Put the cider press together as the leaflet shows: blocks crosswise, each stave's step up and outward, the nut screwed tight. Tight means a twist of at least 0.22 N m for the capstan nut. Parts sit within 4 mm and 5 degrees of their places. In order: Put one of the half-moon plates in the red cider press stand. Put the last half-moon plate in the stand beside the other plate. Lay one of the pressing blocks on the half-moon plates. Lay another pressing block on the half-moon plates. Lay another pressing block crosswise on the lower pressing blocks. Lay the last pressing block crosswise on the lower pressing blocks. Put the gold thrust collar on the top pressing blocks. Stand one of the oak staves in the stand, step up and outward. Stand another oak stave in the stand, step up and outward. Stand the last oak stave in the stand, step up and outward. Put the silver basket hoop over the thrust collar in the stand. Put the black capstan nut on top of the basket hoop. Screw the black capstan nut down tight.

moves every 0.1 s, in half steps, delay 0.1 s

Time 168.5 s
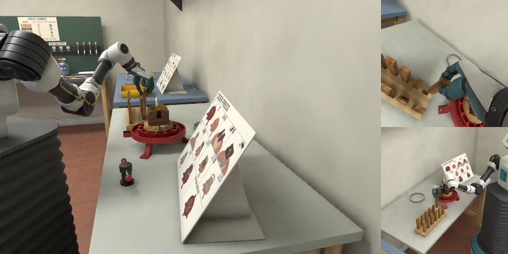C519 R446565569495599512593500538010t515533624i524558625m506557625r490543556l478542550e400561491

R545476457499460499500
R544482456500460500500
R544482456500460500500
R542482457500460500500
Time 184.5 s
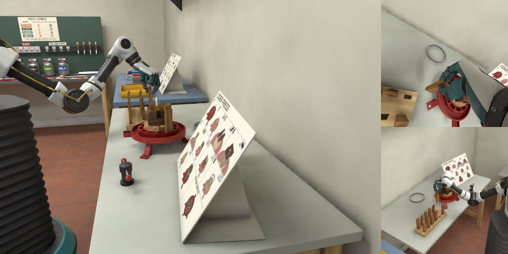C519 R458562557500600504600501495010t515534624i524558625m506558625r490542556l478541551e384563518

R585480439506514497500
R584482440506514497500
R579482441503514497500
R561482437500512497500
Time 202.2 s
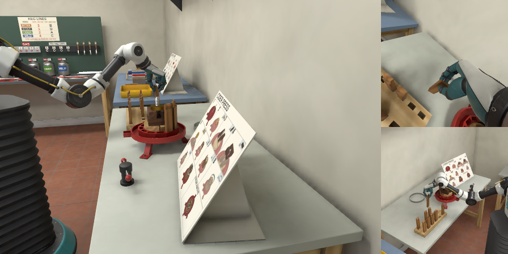C519 R458565582497599514587496548010t515534624i523559625m506558625r489543556l478542551e383561524

R545480396497484503500
R545482396497484503500
R545482396497484503500
R545486396497486500500
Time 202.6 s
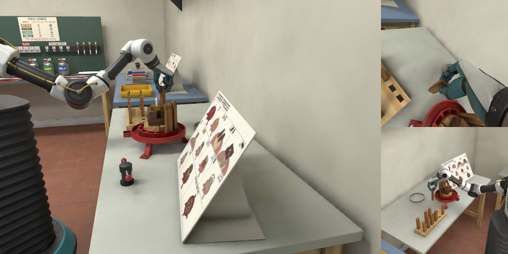C519 R469562558493599511580499560010t515534624i523559625m506558625r489543556l478542551e394552500

R541492398499488499500
R535500406500490500500
R527504427500492500500
R518502452
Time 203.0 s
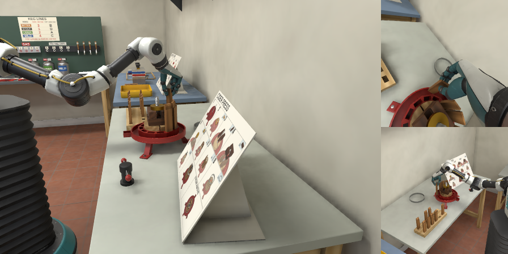C519 R478562538492599509574500567010t515534624i523559625m506558625r489543556l478542551e397545487

R506500478500498500500
R499498493
hold
hold
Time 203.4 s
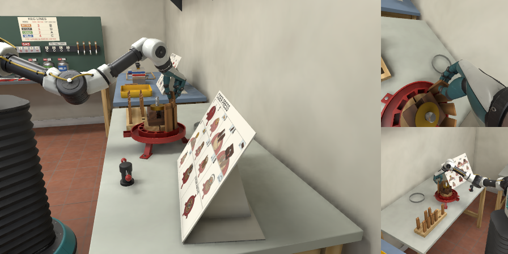C519 R480562534491599509573500568010t515534624i523559625m506558625r489543556l478542551e397544485

R494496497499498499500
R492498494499496499500
R489498494500494500500
R490502496500494500500
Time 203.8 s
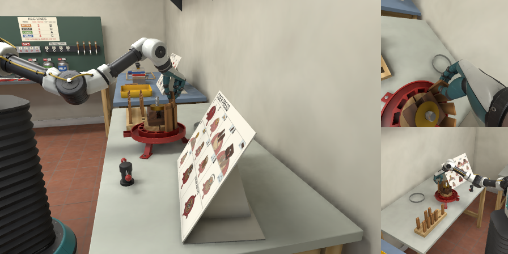C519 R479563533492599508572500569010t515534624i523559625m506558625r489543556l478542551e397544483

R493506498
R496508498
R496508498t500510497r500501500
R496508498
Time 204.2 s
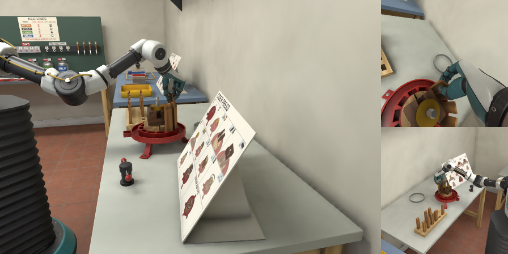C519 R479565533491599508571500571010t515534624i523559625m506558625r489543556l478542551e397544482

R497506500
R497506500
R496506501
R494508500
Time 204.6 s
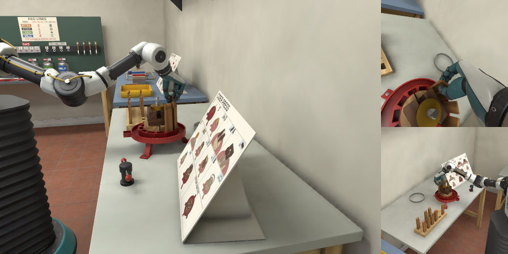C519 R479567533491599508571500571010t515534624i523559625m506558625r490543556l478542551e396545482

R496508498
R496508498
R497506500
R497504500
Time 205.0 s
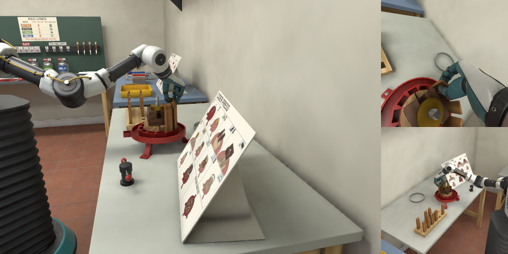C519 R479569532491599508571500571010t515534624i523559625m506558625r490543556l478542551e396546481

hold
hold
R496494498t500506498i500497499m500497499
R497490500t500501500i500499500m500499500
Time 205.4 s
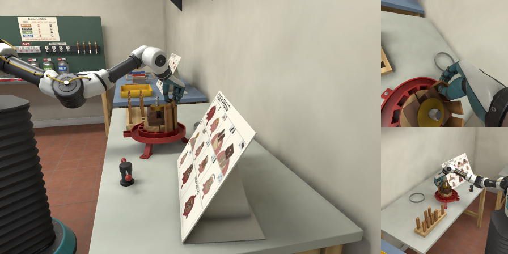C519 R479570533491599508571500571010t515534624i523559625m506558625r490543556l478542551e396546482

R497474500t500498500i500502500m500502500
R496458501t500497500i500504500m500504500
R491442503t500492500i500509500m500509500r500499501l500499501
R487438510500502500500t500488500i500513500m500513500r500500503l500500503
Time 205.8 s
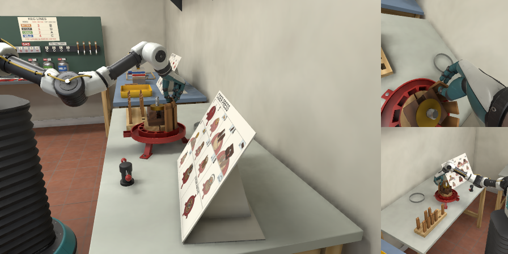C519 R479563533491599508571500571019t515530624i523563625m507563625r490543556l478542551e397544483

R471450533500506500500r500499505l500499504
R453468558499512499500r501497505l501498506
R437490579497514497500r500498505
R431502590497516497500r500499504l501500502
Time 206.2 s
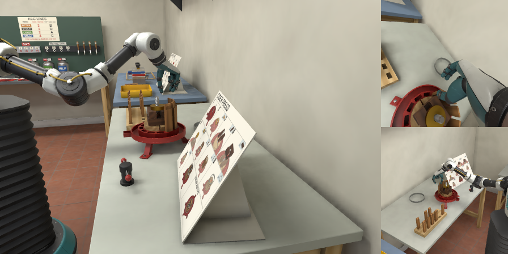C519 R471557543493599508575500566039t515520624i523574625m507573625r490540562l478540557e396547487

R425510596497516497500l500500502
R425512596497518497500r500500502
R427512594496518498500r500500502
R427512594497516500500
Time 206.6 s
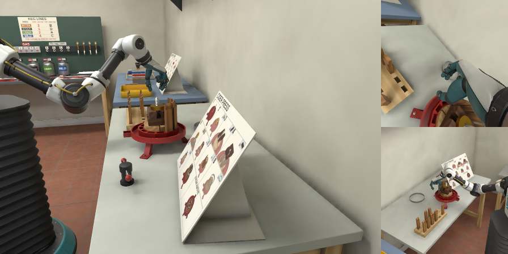C519 R456560563496600507583500556039t515520624i523574625m507574625r490540565l478540559e389560505

R427512597497516500500l501499501
R427512594496516498500
R427512594494518497500
R428514593494518497500
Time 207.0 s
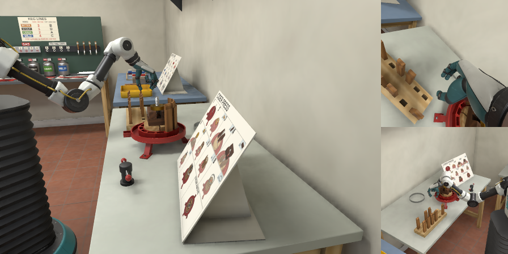C519 R442563582497600505589500545039t515520624i523574625m507574625r490540566l479539560e375566530

R428514596496518498500
R428514593496516498500
R428514593496516498500
R430516592497516497500
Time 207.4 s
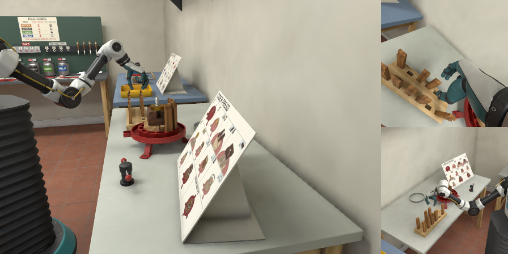C519 R427567602498600502594501534039t515520624i523574625m507574625r490540566l479539560e357565550

R433518589497516497500
R436520583496516498500
R450518564497512500500
R466516540499506499500
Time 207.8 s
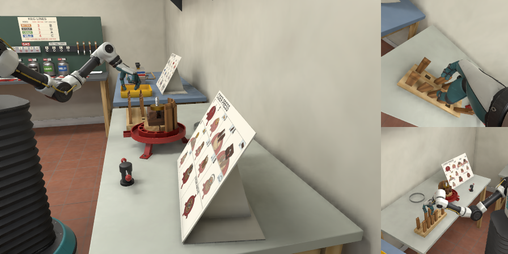C519 R416570617500600500597500524039t515520624i523574625m507574625r490540566l479539560e347561558

R485508517
hold
hold
hold
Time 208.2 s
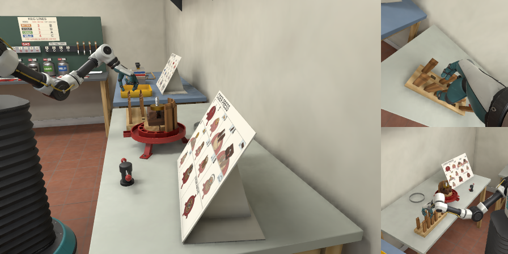C519 R413572621500600500597500523039t515520624i523574625m507574625r490540566l479539560e343560561

R496518498501502501500t500505500i500495500m500495500
R496538498t500511500i500489500m500488500
R497548500500502500500t500511500i500489500
R497540500t500510500i500489500m500489500
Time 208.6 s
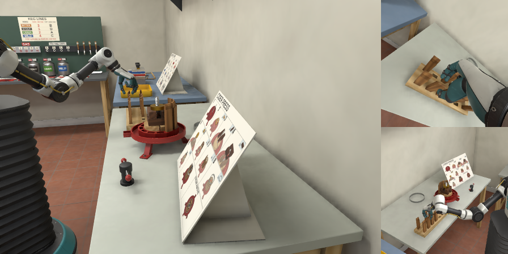C519 R413579621499600500598500522021t515528624i523565625m507564625r490540566l479539560e342562559

R497522500t500508500i500496500m500495500
Rt500502500i500496500m500496500
Rt500499500i500499500m500499500
Rt501504498i500497499m499496498r500500498l500500498
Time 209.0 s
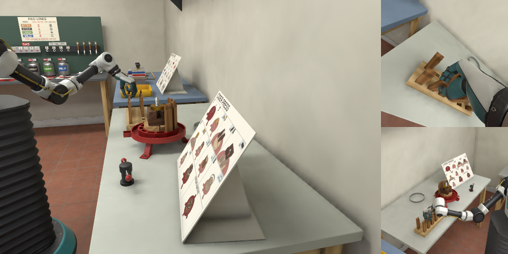C519 R413582621500600500598500522012t515532624i524560625m507559626r490540566l479539560e342564558

Rt501510496i499496498m499495497r500500497l501500497
Rt501511496i499495498
Rt501511497i499494498m500495498r500500497l501501497
Rr500500497
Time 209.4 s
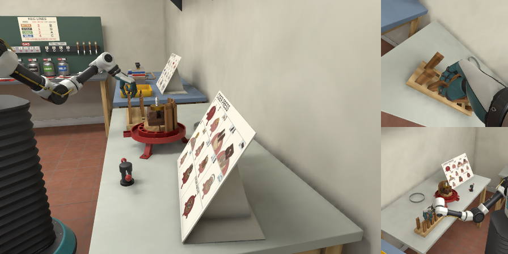C519 R413582621500600500598500522010t515533623i523559625m506558625r490540563l479539557e342564558

Rl500500498
R497492500r500500497l500500498
R497476500
R499456499r500501497l500501498
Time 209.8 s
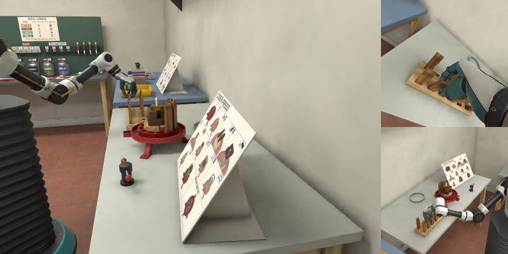C519 R413581621500600500598500522010t515534624i524558625m506558625r490540560l479540554e342563559

R503438500
R513434499500498500500
R531444495500496500500r500501498l500501498
R550460486500494503500
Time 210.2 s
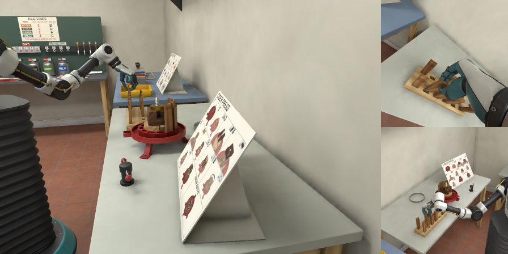C519 R417569621500600500597500523010t515534624i524558625m506558625r490541558l479541552e346558561

R548474460500488503500
R537480432500482503500t500510497r499501499
R528486407500476500500
R530484395500474500500
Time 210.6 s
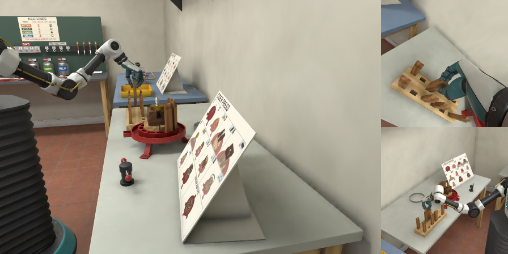C519 R426566609498600500594502534010t515534624i524558625m506558625r490542556l478541551e356561554

R530486386499472501500
R531486388497472503500
R540488391497470503500
R549488395499466501500
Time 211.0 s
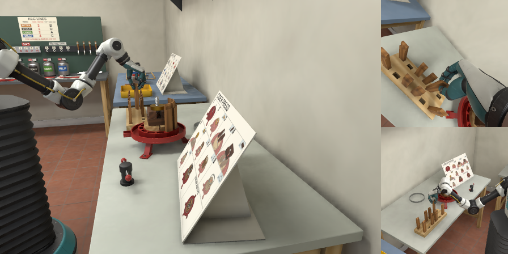C519 R433564586497600498585503553010t515534624i524558625m506558625r490542556l478541551e369568536

R561490404500462500500
R569490407501460499500
R573490411501460499500
R573490411503460500500
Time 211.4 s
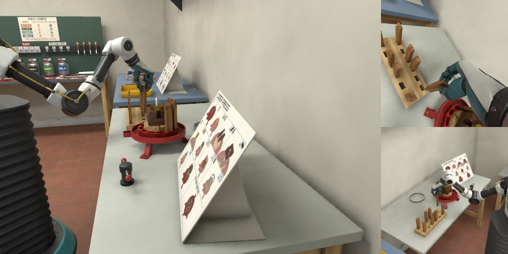C519 R447563566499600497567503574010t515534624i524558625m506558625r490542556l478541551e386563507

R574488413504460499500
R576490411504460499500
R573492414504462499500
R567494423504464499500
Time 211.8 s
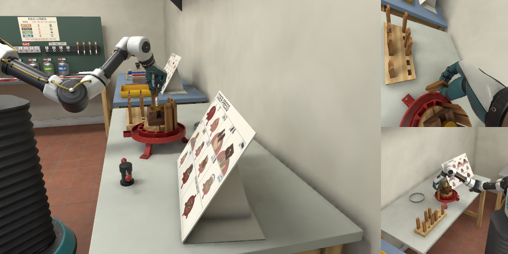C519 R463561548499600499543501590010t515534624i524558625m506558625r490542556l478541551e395549488

R551498441504472499500
R532502461501482499500
R512502481500492500500
R502498493
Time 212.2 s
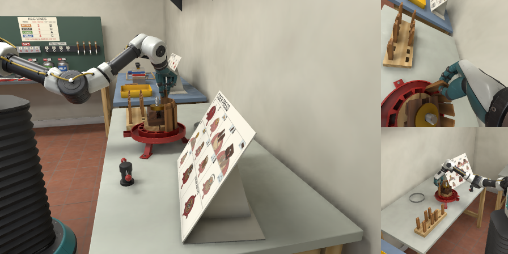C519 R471562539499600500530500596010t515534624i524558625m506558625r490542556l478541551e398543487

hold
hold
R496498498
R496500496
R495500491
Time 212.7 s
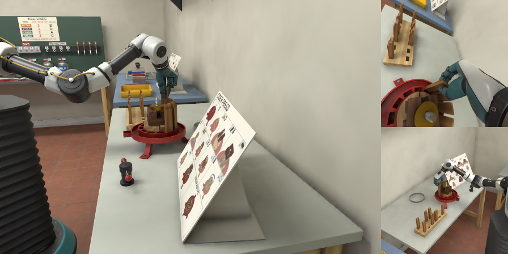C519 R471562539499600500530500596010t515534624i524558625m506558625r490542556l478541551e398543487

R495500491
R494504494
R496508498499500499500
R497508500
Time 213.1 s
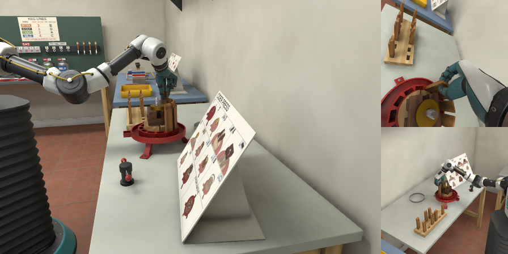C519 R471564538499600500530500596010t515534624i524558625m506558625r490542556l478541551e397544485

R497508500
R496508498
R494508500
R496506498
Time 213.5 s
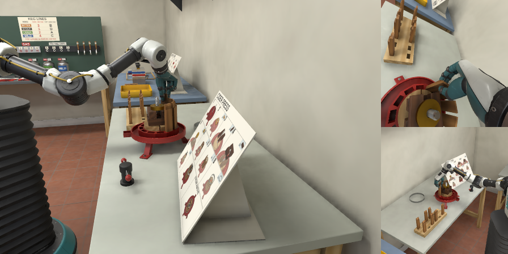C519 R471566538500600500530500596010t515534624i524558625m506558625r490542556l478541551e397545485

R496508498
R496508498
R496508501
R496506501501500499500
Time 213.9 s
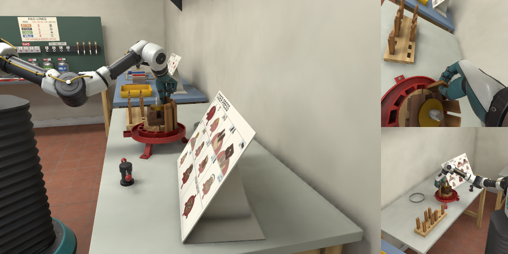C519 R471569538500600500530500596010t515534624i524558625m506558625r490542556l478541551e396546484

R497506500
R496500498
hold
R497496500
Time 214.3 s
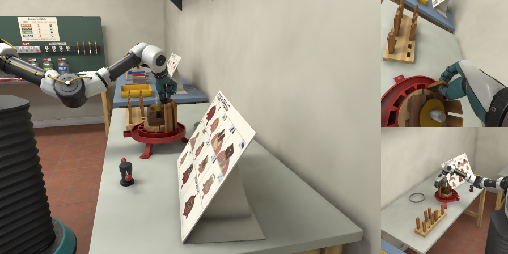C519 R471570538501600500530500596010t515534624i524558625m506558625r490542556l478541551e396546483

hold
hold
hold
hold
hold
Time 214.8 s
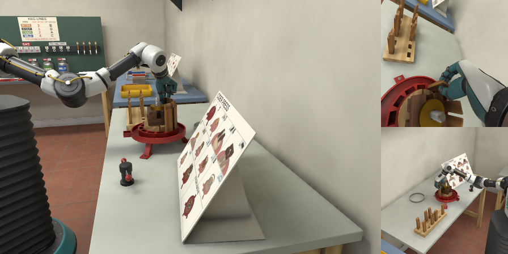C519 R471570538500600500530500596010t515534624i524558625m506558625r490542556l478541551e396546483

R496494498t501505499i500498500m500497499
R496488498t500501500i500499500m500499500
R496476498t500498500i500502500m500502500
R496462501t500496500i500504500m500504500
R494446503t500489500i500512500m500513500r500499502l500499501
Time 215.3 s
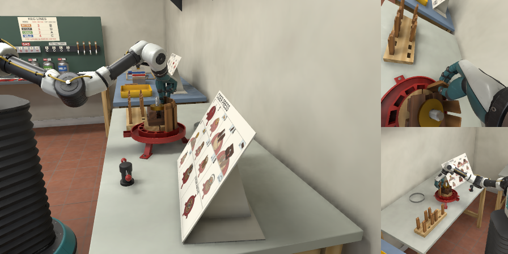C519 R471566538500600500530500596014t515531624i524560625m506560625r490542556l478541551e397545484

R491440508499502499500t500488500i500513500m500514500r501497503l501497503
R481446526499508499500t500492500m500510500r500499506l501498505
R466462549500514500500r500500504
R451482571500522500500r500500503
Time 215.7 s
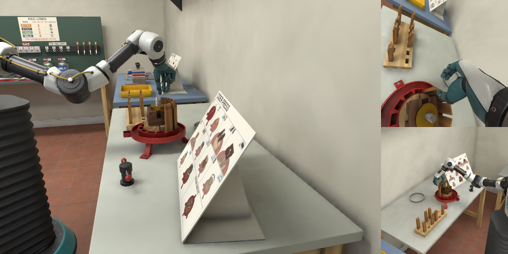C519 R467556543501600500534500594038t515520624i524573625m506574625r490540561l479539555e398544487

R441498586500528500500r500500502l500500502
R437508593500530500500r500500502
R437510596500530500500r500500502l500500502
R438512595500528500500r500500502
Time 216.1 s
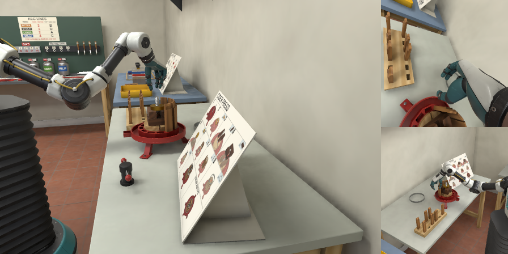C519 R456558561501600500553500585039t515520624i524573625m506574625r490540564l478539558e392555501

R437512593500528500500r500500502l501500502
R437512593500530500500r500500502
R437512593500530500500l500500501
R437514593499528499500
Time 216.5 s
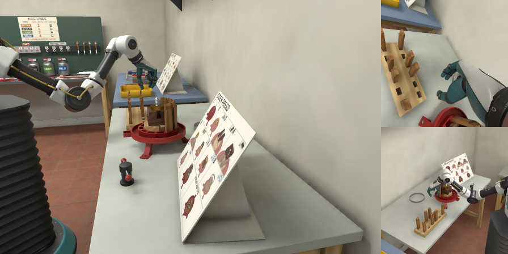C519 R443561581500600500570500572039t515520624i524573625m506574625r490540566l479539559e380564525

R438514592499528499500
R440512593499530499500
R440512593500530500500
R438512592500530500500
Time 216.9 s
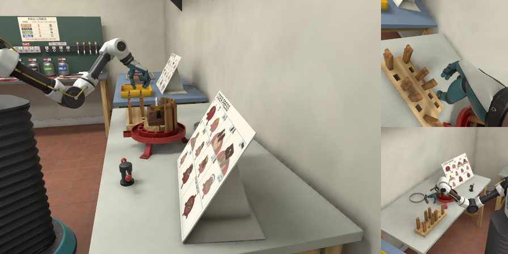C519 R431564600500600500583500556039t515520624i524573625m506574625r490540566l478539560e363564546

R438516592499530499500
R437516593499530499500
R438516592499528499500
R443516588501526499500
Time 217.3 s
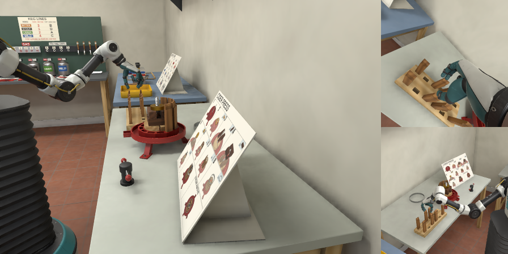C519 R418568620500600499593500537039t515520624i524573625m506574625r490540566l478539560e349559560

R448518579501524499500
R460518557500518500500
R472516537500512500500
R485510517
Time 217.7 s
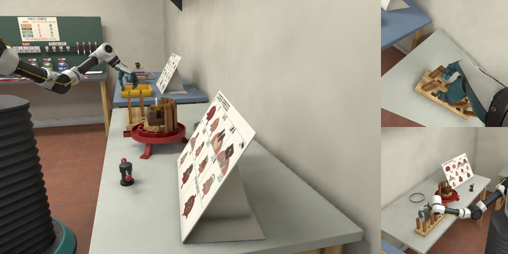C519 R410573633500600499597500524039t515520624i524573625m506574625r490540566l478539560e343552566

R494502506501502499500
hold
hold
R500514500501500501500t500505500i500495500m500494500
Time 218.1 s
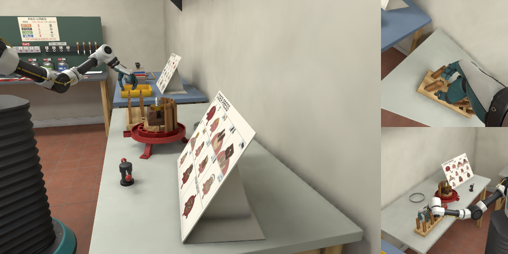C519 R410573633501600500597500523039t515520624i524573625m506574625r490540566l478539560e342552566

R501534499t500511500i500489500m500488500
R501544499t500511500i500489500m500488500
R500536500500502500500t500510500i500489500m500489500
R497520500t500505500i500496500m500495500
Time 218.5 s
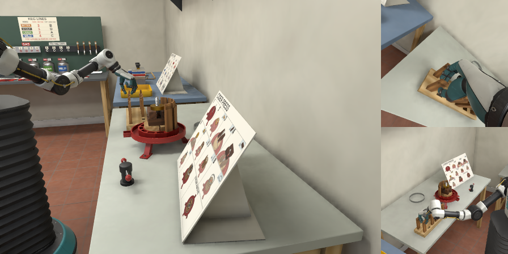C519 R410581634500600500597500522015t515531624i524561625m506561626r490540566l478539560e342555565

Rt500502500i500496500m500497500
Ri500499500m500498499
Rt501506498i499497499m500496498r500500498l501501498
Rt502511496i499496498m499494497r500500497
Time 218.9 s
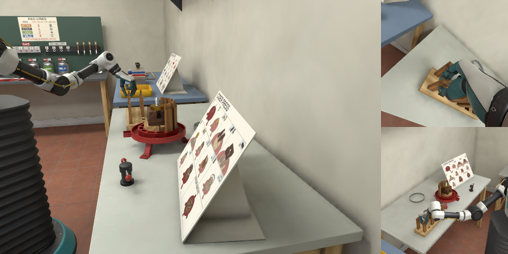C519 R410582634500600500598500522011t515532624i524559625m507559625r490540566l479539559e342555564

Rt501511496i499495498l501500497
Rt501512496i499494498m499493497r500500497l500500497
Rt501511497r500500497
Rm500494498r500500497l500500498
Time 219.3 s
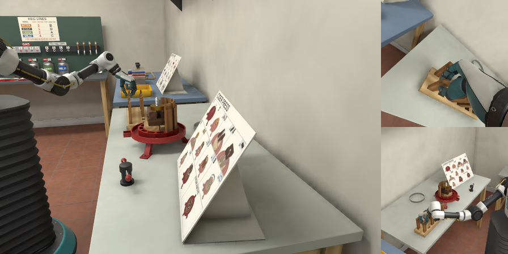C519 R410582634500600500598500522010t515534624i524558625m506558625r490540562l479540555e342555564

R497494497r500500497l501501498
R497476497
R497458500r500501497l500501498
R496446498501498499500
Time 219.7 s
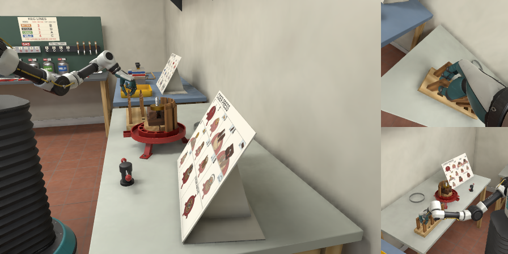C519 R411580633500600500598500522010t515533624i524558625m506558625r490540559l479540554e342555564

R493450487500496500500
R487456466503492500500r499501499l500501498
R479464443503486500500
R475470422503482500500
